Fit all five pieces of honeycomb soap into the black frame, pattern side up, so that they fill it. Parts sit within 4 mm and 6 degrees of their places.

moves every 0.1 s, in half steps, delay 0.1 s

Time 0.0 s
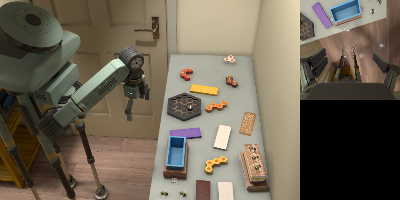C542 R474734497500600500460500408120e403715460

hold
B501502502
B505507506
B511513512
B516520519
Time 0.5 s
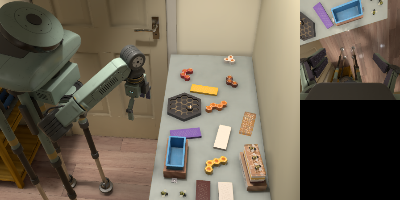C542 R476734499500600500461500408120e405715462

B521527525
B525533530
B528536533
B530540537
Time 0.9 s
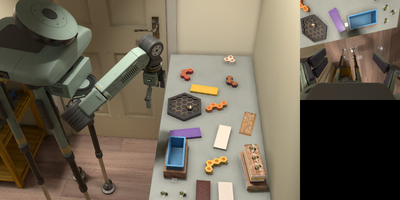C542 R493734517500600500468500405120e423715472

B531542539
B532544540
B532542539
B531542538
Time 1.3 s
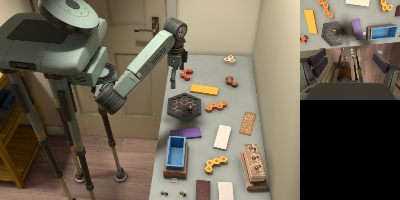C542 R517734545500600500479500402120e451715493

B529539536
B526535533
B524531529
B519525523
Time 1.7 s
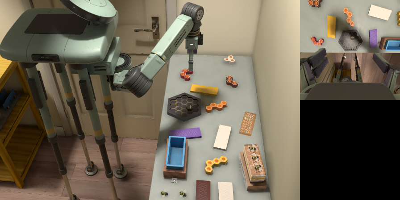C542 R532734570500600500488500401120e475715515

B515519518
B509512512
B504505505
hold
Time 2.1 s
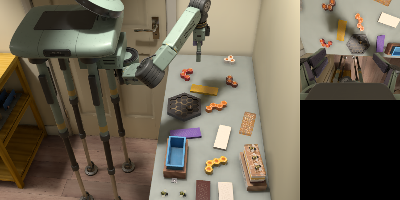C542 R541734587500600500494500400120e487715528

hold
hold
hold
R505502504500500500488
R515508510500502500475
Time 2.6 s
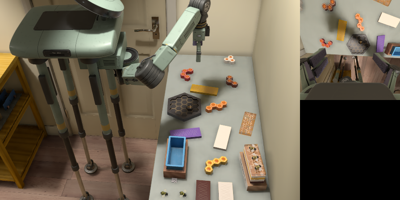C542 R541734586500600500494500400120e487715528

R535522523
R558536538500504500466
R575560551500506500500
R587582560500508500474
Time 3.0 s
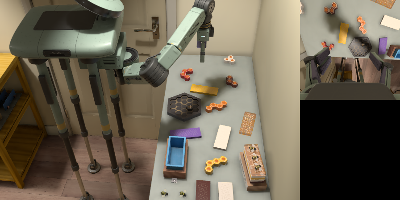C542 R548738591500600500492500400102e493715531

R590602560499508498500e571524537
R593616561501508497500e584550536
R593624561501506497500e593576535
R593624561501506497500e587570544
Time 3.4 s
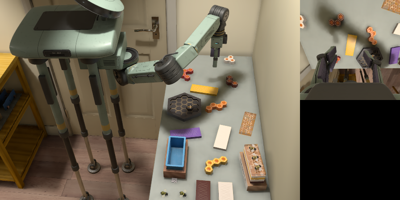C542 R566758603499600499486499401076e509721539

R584612559501506497500
R573596552501506497500
R551570535
R530550519501502497500
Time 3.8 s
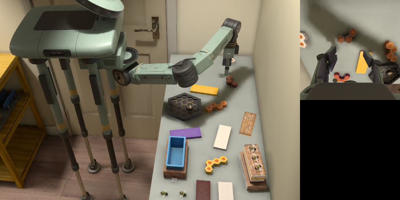C542 R584781615499600499482499402076e525734549

R513526506501502497500
R504512502
hold
hold
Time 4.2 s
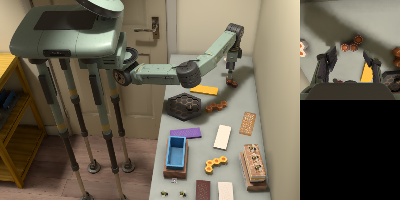C542 R588789618500600499481499402076e528737551

hold
hold
hold
R502504499
R503506501
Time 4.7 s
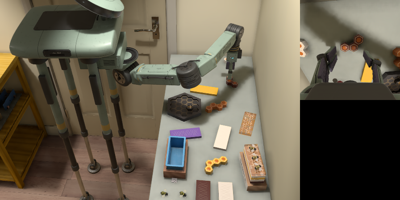C542 R588789618500600500481500402076e528737551

R504514502
R502522503
R501532502
R501536502
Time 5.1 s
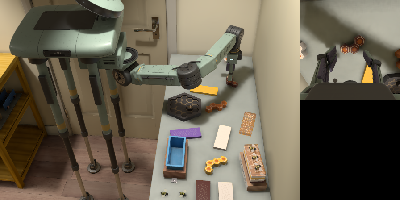C542 R589792618500600499481499402076e529739551

R500534500
R500526500502500499482
R500516500
R500508500
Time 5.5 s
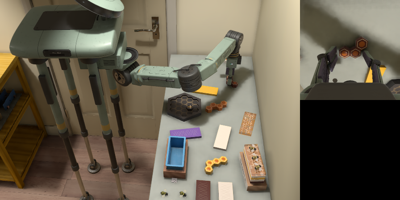C542 R589799618500600500481500402071e529742550

hold
R500502500
R500502500500500500493
hold
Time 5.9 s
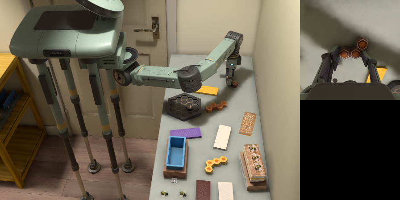C542 R589799618500600500481500402061e529743550

hold
R500492500
R497478499
R490458495498502501500
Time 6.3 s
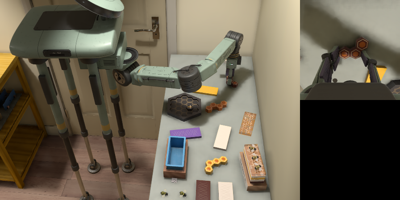C542 R589798618500600500481500402061e529742550

R479446489498508501500
R452456475500518500500
R424478462501528502500
R402494449501536502500
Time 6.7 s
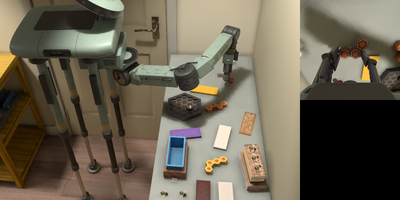C542 R582789615501600500472500404061e525737547

R389498443501540502500
R383500442499542503500
R383500442499542503500
R383500442499542503500e408514429
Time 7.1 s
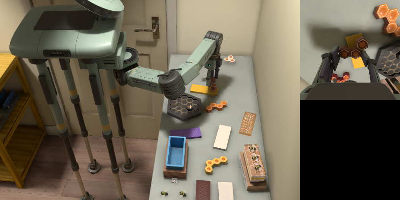C542 R559789603501600500446500416061e509733531

R384500439501544502500e402522433
R387502440499542503500
R386500442499542503500
R388500446499540503500
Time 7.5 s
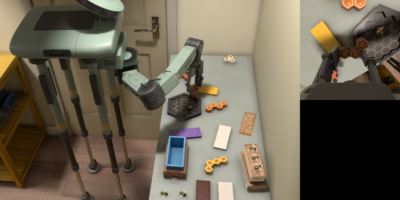C542 R535789591501600500423501436061e487735517

R400502450501538502500
R429508463499526503500
R456512477499516503500
R479512489499508503500
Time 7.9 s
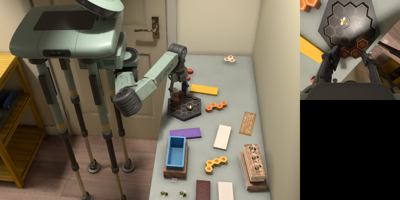C542 R517790582500600500411500455061e463737511

R493510497
R498508501
hold
hold
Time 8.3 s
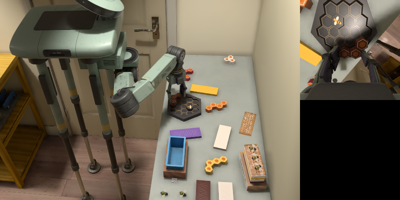C542 R515792581500600500410499457061e460738510

R502500499
hold
R500500500
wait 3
R500502500
R501504502
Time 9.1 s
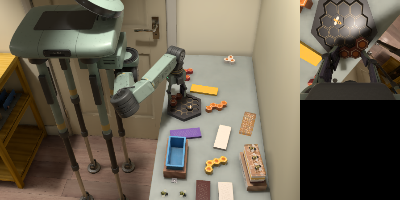C542 R515792581500600500410500457061e460738510

R501506502
R500508500
R500510500
R500510500
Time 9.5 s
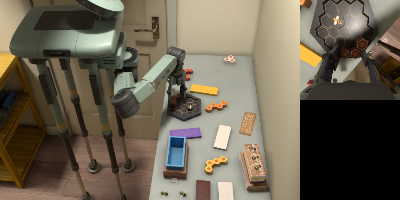C542 R515793581500600500410500457061e461738510

R500508500
R500508500
R500510500
R500510500
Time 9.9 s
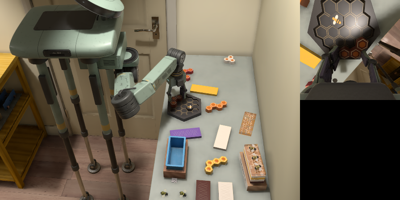C542 R515795581500600500410500457061e461739510

hold
hold
R500502500502500499510
R500500500502500499505
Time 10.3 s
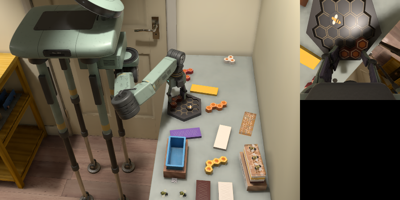C542 R515796581500600500410500457061e461740509

R500492500
R502480499
R512470497
R529466494498496501500
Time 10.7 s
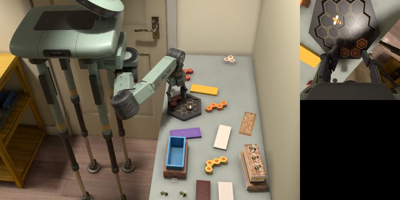C542 R516794581500600500410501457066e460740509

R562476486498490501500
R591490480500486500510e559498509
R613500474500484500500e570502512
R623500473500482500500
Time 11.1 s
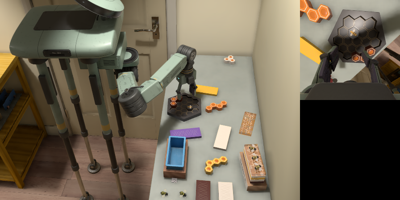C542 R530790578500600500413500451069e468738511

R628500472499482498500
R626500473499482498500
R622500474499482498500
R609502476501484497500
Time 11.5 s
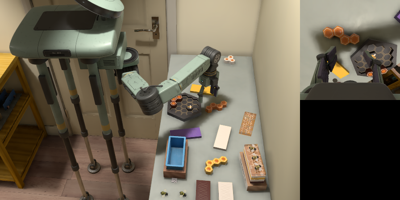C542 R556790572499600500420499440076e485740515

R580508482500488496500
R548514487498492497500
R524514493
R508512498
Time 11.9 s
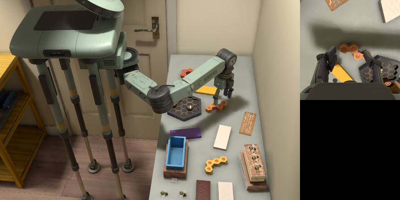C542 R571791569499600500425500434076e496742519

hold
R500504500
hold
hold
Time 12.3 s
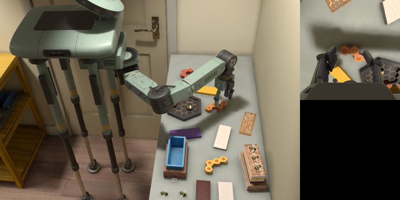C542 R572793569500600500425500434076e497743519

hold
R501502502
R501506502
R501514502
R500522500
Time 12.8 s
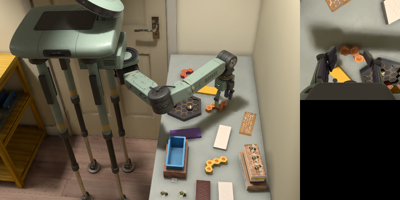C542 R572794569500600500425500434076e497744519

R498526501
R498526501500500500482
R500518500
R502510499
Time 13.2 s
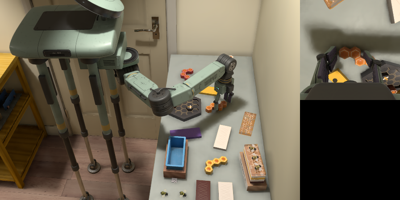C542 R572799569500600500425500434075e497746519

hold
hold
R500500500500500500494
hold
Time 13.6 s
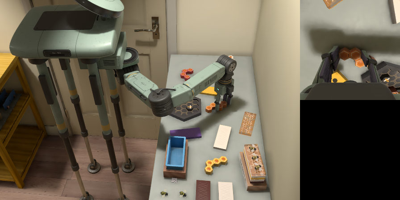C542 R572800569500600500425500434062e497747518

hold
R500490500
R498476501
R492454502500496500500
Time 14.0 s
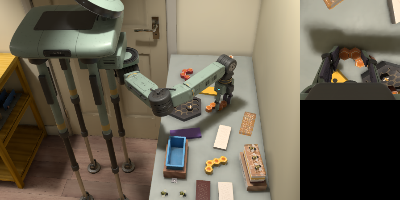C542 R572798569500600500425500434061e497746518

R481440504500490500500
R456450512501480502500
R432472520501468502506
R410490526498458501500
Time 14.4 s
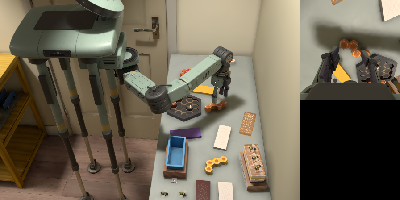C542 R565788571500600500433500426062e494742518

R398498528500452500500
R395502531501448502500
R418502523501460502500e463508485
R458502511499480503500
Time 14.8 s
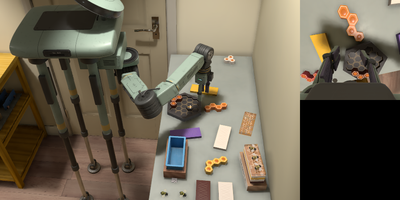C542 R547787576501600500458501409058e484744513

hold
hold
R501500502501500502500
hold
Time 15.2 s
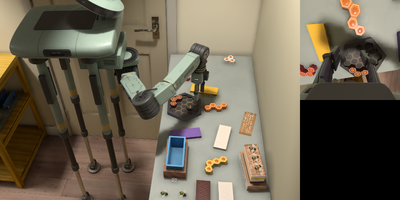C542 R542788577500600500466500406058e481743512

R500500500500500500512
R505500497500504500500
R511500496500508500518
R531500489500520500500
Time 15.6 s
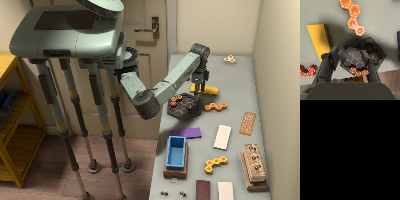C542 R543788577500600500464500407066e482743513

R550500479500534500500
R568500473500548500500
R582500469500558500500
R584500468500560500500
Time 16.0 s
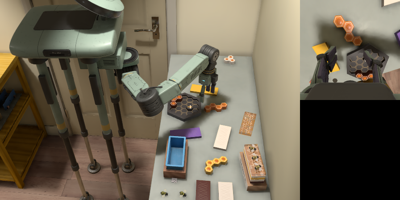C542 R554788573499600500440500420076e485741514

R579502469499554498500
R563510476499542498500
R542522484499530498500
R521524492499516498500
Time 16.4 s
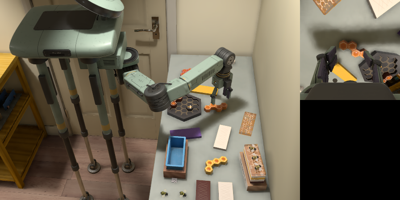C542 R569789567499600500416499446076e493739519

R508520498
R502512499
R500506500
R500502500
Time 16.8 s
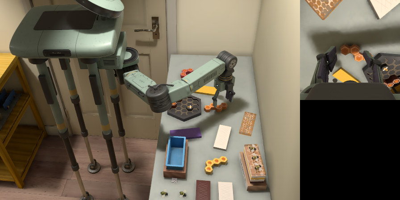C542 R571793566500600500413499450076e495741519

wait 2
R500502500
R500506500502500499500
R500514500
R500522500
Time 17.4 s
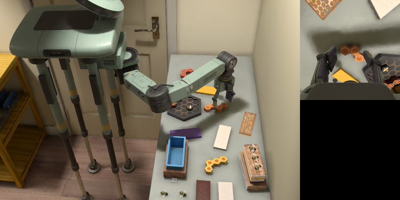C542 R571793566500600500414500450076e495741519

R500526500
R500524500500500500482
R500516500
R500510500
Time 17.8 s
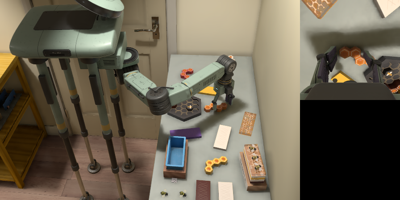C542 R571798566500600500413500450076e495744518

hold
hold
R500500500500500500494
hold
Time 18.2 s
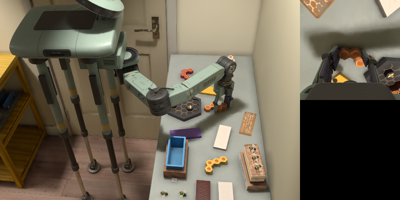C542 R571800566500600501413500450062e495744518

hold
R500490500
R498476501
R492454502500496500500
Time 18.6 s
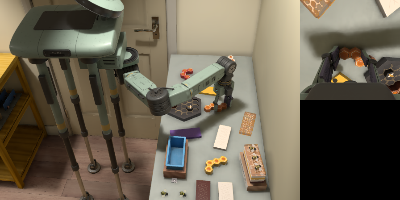C542 R571799566500600500414500450061e495744518

R483440506498488501500
R457450514498474501500
R433474524500460500500
R413490529500446500500
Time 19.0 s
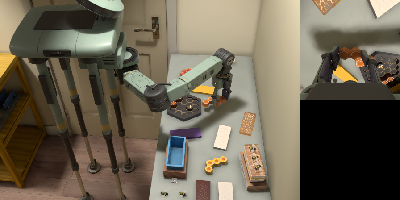C542 R566789568500600500419500442061e492739518

R399496535501438502500
R394500538501436502500
R394502538501436502500
R401502534499438503500e455498487
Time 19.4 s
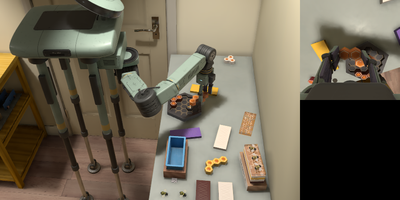C542 R547787575501600500450500414061e482742513

R411502530499444503500e454480493
R434506523499460503500e469488495
R460512515501474502500e485506495
R481514507
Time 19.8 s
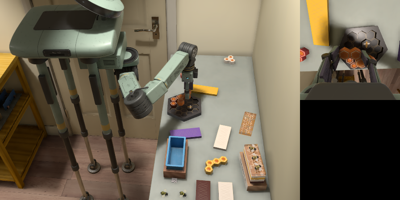C542 R529788581501600499486499401061e473741511

R495510503501496502500
R500508500
hold
hold
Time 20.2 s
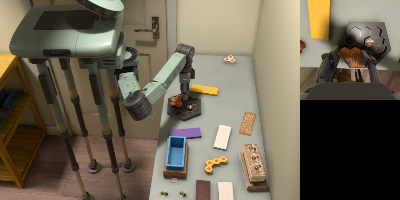C542 R526790582500600500492500400061e473743510

hold
hold
R501502502
R499504503
R498508501
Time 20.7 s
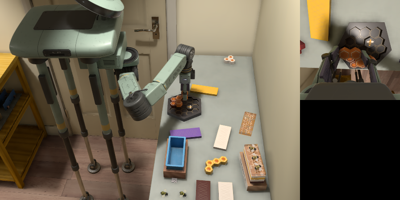C542 R526791582500600500492500400061e473743510

R500510500
R500510500
R500510500
R500510500
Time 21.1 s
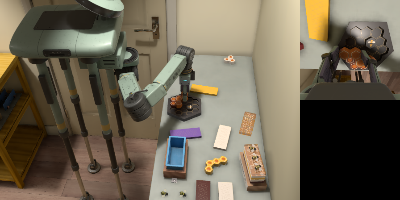C542 R526793582500600500492500400061e473744510

R500510500
R500510500
R500510500
R500510500
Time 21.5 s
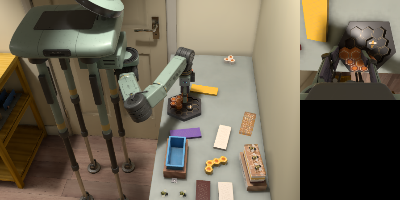C542 R526795582500600500492500400061e473745510

R500510500
R500506500
hold
R500502500
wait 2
R500500500
hold
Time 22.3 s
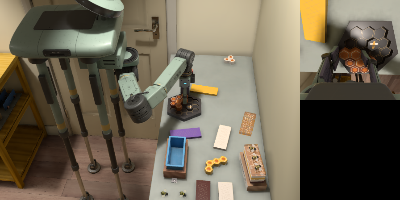C542 R526797582500600500492500400061e473746510

hold
hold
R500500500500500500510
R500500500500500500505
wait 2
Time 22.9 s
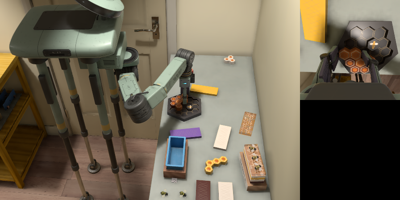C542 R526797582500600500492500400066e473746510

R500496500
R500488500
R500478504
R502468515500502500500
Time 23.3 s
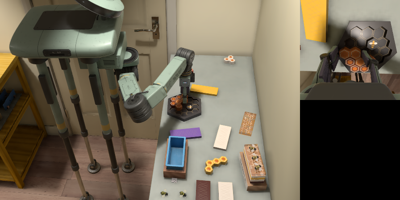C542 R526795582500600500492500400066e473745510

R506468534500506500500
R512480563500510500500
R516494588500512500512
R517500606500516500500
